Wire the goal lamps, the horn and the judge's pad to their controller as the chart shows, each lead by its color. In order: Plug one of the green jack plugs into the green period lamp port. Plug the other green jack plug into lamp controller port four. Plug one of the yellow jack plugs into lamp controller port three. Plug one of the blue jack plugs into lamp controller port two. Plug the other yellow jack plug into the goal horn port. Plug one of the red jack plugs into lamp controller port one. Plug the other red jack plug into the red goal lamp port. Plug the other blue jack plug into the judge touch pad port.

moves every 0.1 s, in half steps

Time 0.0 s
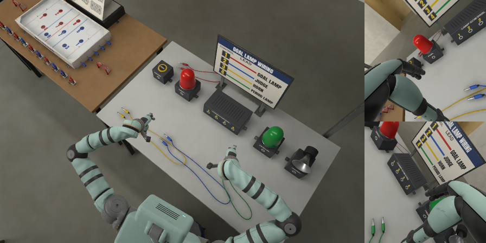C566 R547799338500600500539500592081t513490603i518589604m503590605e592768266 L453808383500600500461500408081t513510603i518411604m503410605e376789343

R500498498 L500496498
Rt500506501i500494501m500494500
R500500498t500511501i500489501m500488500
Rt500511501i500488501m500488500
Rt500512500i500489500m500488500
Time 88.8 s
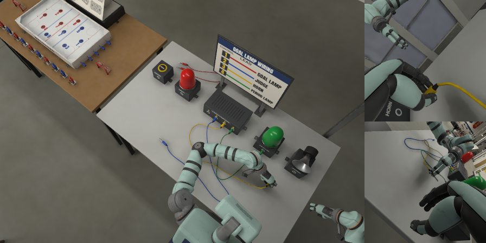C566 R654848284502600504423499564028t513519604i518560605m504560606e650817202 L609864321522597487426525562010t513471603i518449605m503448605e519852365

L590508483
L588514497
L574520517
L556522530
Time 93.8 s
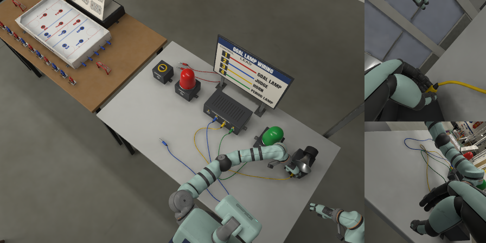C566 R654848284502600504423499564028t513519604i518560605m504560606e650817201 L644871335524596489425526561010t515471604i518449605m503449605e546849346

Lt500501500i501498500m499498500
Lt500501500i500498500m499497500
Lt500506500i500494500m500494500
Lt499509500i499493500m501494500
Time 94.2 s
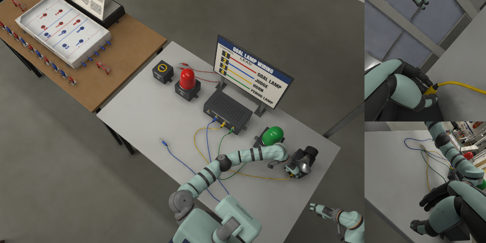C566 R654848284502600504423499564028t513519604i518560605m504560606e650817201 L644871335524596489425526561016t514474604i519446605m501445605e546849346

Lt499509500i499495500
Lt499504500
Lm501499500
hold
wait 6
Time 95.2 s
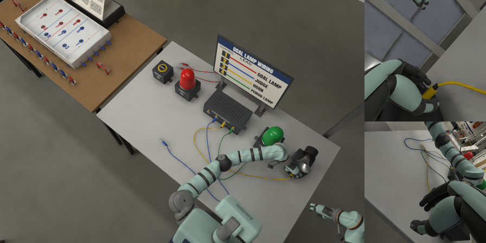C566 R654848284502600504423499564028t513519604i518560605m504560606e650817201 L644871335524596489425526561028t513481604i518441605m503441605e546849346

L489476492
L482454487
L465436490500498500500
L448428495500494502500
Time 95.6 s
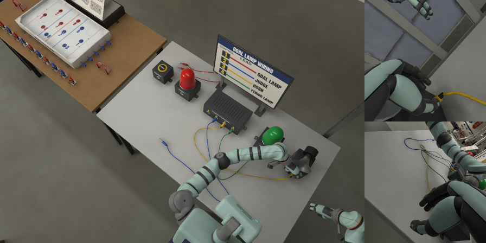C566 R654848284502600504423499564028t513519604i518560605m504560606e650817201 L640863333525596489425526561028t513481604i518441605m503441605e543846350

L432436508499484504500
L421450521499474506500
L416466530499470508500e422478553
L415476536499468508500
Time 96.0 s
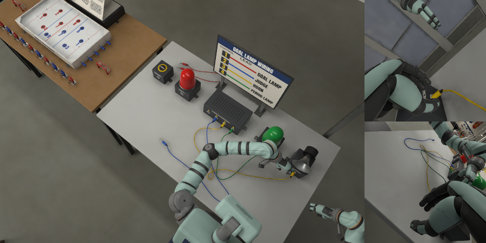C566 R654848284502600504423499564028t513519604i518560605m504560606e650817201 L624852337523597494415523547028t513481604i518441605m503441605e528842362

L414480538499466508500
L414480538499466508500
L417480536499468508500
L417480536498468510500
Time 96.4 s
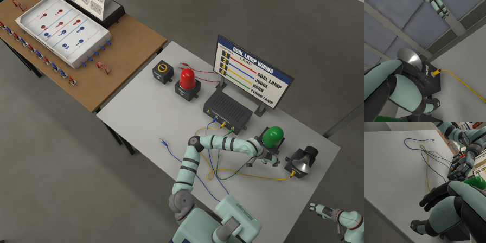C566 R654848284502600504423499564028t513519604i518560605m504560606e650817201 L608849345520598498405519526028t513481604i518441605m503441605e510836369

L416482538498466510500
L418482539499466508500
L419480537499466508500
L419480537498466510500
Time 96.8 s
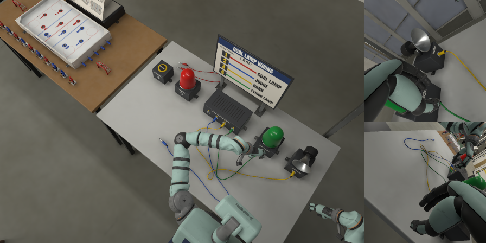C566 R654848284502600504423499564028t513519604i518560605m504560606e650817201 L588845354513599502401514498028t513481604i518441605m503441605e492829371

L416480538498466510500
L416480538501466508500
L416482538501466508500
L418482539498466510500
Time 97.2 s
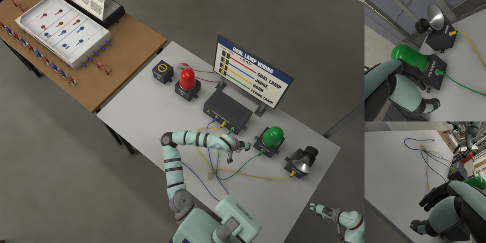C566 R654848284502600504423499564028t513519604i518560605m504560606e650817202 L570842363507600504404508472028t513481604i518441605m503441605e475822368

L416480538498466510500
L416480538501466508500
L425482534501470508500
L436484529499476508500
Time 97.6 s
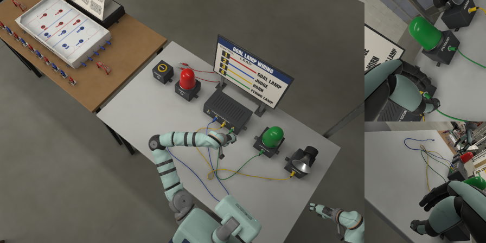C566 R654848284502600504423499564028t513519604i518560605m504560606e650817202 L553838371500600505413503450028t513481604i518441605m503441605e462817363

L451486524499480506500
L465490516501486504500
L481494507
L492496501500498500500
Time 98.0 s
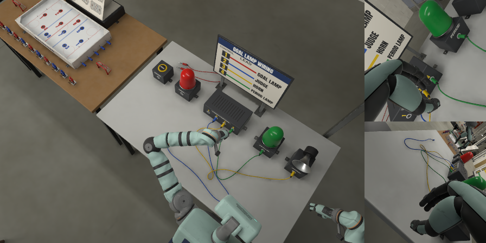C566 R654848284502600504423499564028t513519604i518560605m504560606e650817202 L545837375497600504419500441028t513481604i518441605m503441605e456815360

hold
hold
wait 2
L500498498
hold
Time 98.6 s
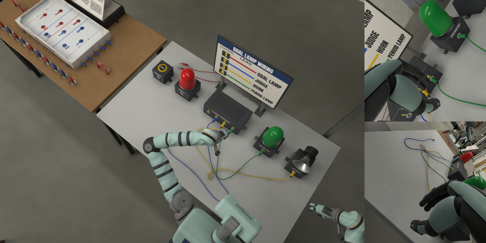C566 R654848284502600504423499564028t513519604i518560605m504560606e650817202 L545837375497600504419500441028t513481604i518441605m503441605e456815360

hold
hold
B499501499
B498505497
L498496498 B496510493
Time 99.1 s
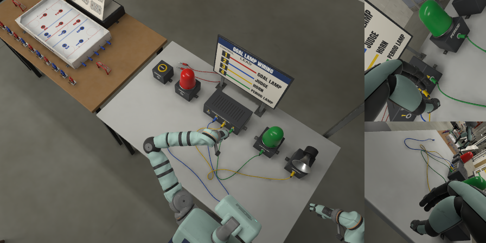C566 R654848283502600504424499564028t513519604i518560605m504560606e649817201 L546837375497600504419500441028t513481604i518441605m503441605e456815360

B493516490
L494498501 B490522486
B488527483
B486531480
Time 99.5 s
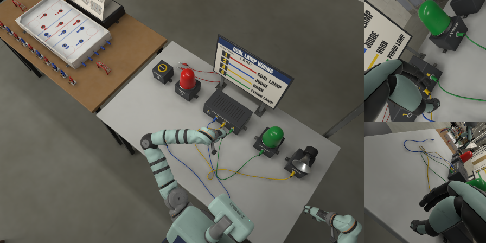C566 R646848281502600504426499568028t513519604i518560605m504560606e638817199 L542837376497600504417500445028t513481604i518441605m503441605e452815365

B484536477
B482541474
B480546471
B479550468
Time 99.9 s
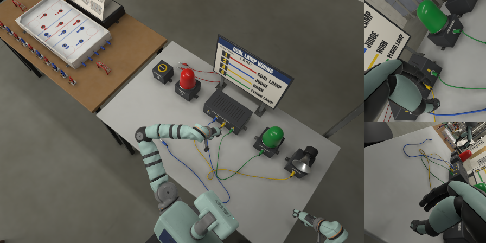C566 R631848276502600504432499573028t513519604i518560605m504560606e616817195 L535837379498600505413500451028t513481604i518441605m503441605e444815376

B478553466
B476557464
B475560462
B474562461
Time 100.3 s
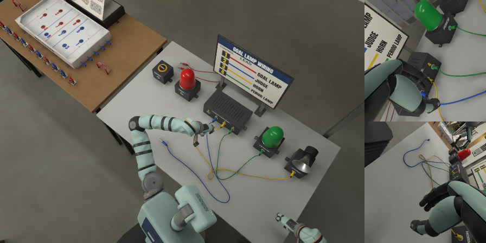C566 R609848271503600503440499580028t513519604i518560605m504560606e586817192 L525837385498600505408500461028t513481604i518441605m503441605e435816391

B473563460
B473565459
B473567458
B472567458
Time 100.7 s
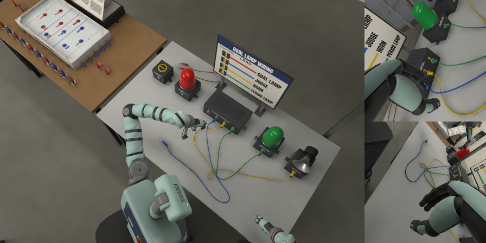C566 R587848269503600503450499586028t513519604i518560605m504560606e551817194 L516836391499600505404500472028t513481604i518441605m503441605e426816410

B472566458
B473566458
B473566458
B473565459
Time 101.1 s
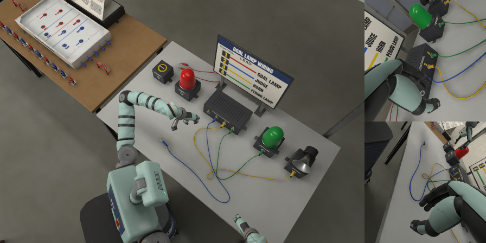C566 R558848270504600503463499593028t513519604i518560605m504560606e515817199 L505837401500600505401500486028t513481604i518441605m503441605e420816430

B474562461
B475560462
B476557463
B477554465
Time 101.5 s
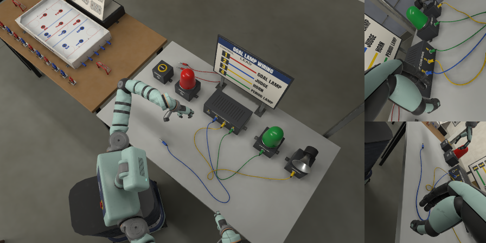C566 R537848274504600502473499596028t513519604i518560605m504560606e484817209 L498837410500600505400500497028t513481604i518441605m503441605e417816449

B479551468
B480547471
B481543473
B483538476
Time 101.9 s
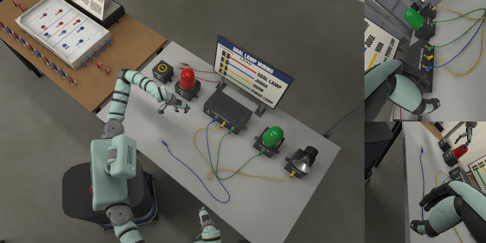C566 R516848279504600501483499599028t513519604i518560605m504560606e460817219 L493837419501600505400500507028t513481604i518441605m503441605e415816465

B486533479
B488528482
B490523485
B492517489
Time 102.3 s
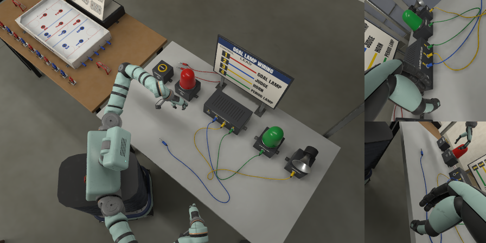C566 R506848283504600501489499599028t513519604i518560605m504560606e446817226 L490837424501600505401500513028t513481604i518441605m503441605e415816474

B495512492
B497507495
hold
hold
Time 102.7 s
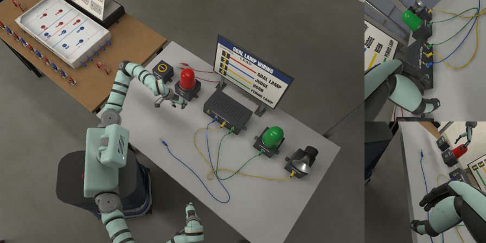C566 R503848284504600501490499600028t513519604i518560605m504560606e442817228 L489837425501600505401500515028t513481604i518441605m503441605e416816477

hold
hold
hold
L487498516500494500500
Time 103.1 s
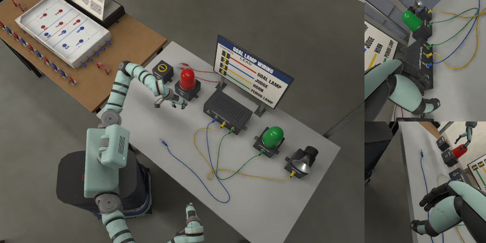C566 R503848284504600501490499600028t513519604i518560605m504560606e442817228 L489837425501600505401500515028t513481604i518441605m503441605e415816477

L478498531498486500500
L465498547498478500500
L457498562498470500500
L454498569498466500500
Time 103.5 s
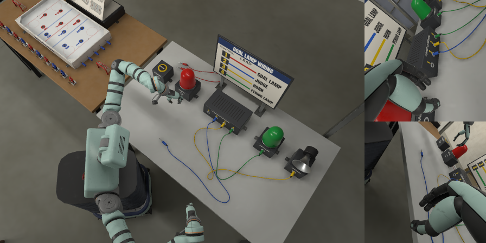C566 R503848284504600501490499600028t513519604i518560605m504560606e442817228 L483837435501600503400501498028t513481604i518441605m503441605e403814478

L451500573498466500500
L451500575498466500500
L451500573498466502500
L453500573498464502500
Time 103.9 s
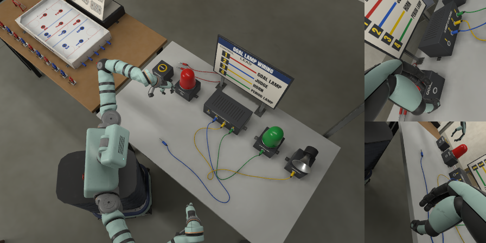C566 R503848284504600501490499600028t513519604i518560605m504560606e442817228 L473838451500600501404501472028t513481604i518441605m503441605e384810477

L454500575500464500500e446494486
L460500578500466500500e455498488
L470502582498466500500e469496489
L485504587498466502500e491496494
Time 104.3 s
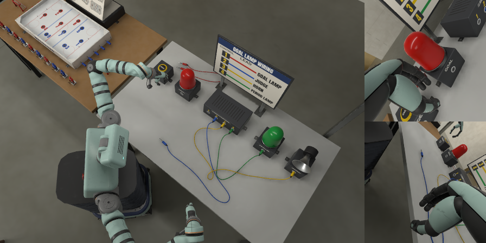C566 R503848284504600501490499600028t513519604i518560605m504560606e442817228 L464838468501600499415500448028t513481604i518441605m503441605e372809474

L498506591499466504500e512498502
L515508590500466502500e533500510
L527510590500466502500e550504517
L536510585500468502500
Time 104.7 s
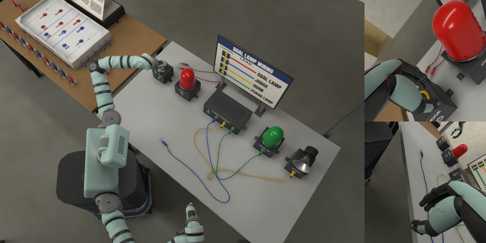C566 R503848284504600501490499600028t513519604i518560605m504560606e442817228 L467840489499600497431497428028t513481604i518441605m503441605e377809475

L540512584500468502500
L547514581500470502500
L555514581498472502500
L561516580498480502500
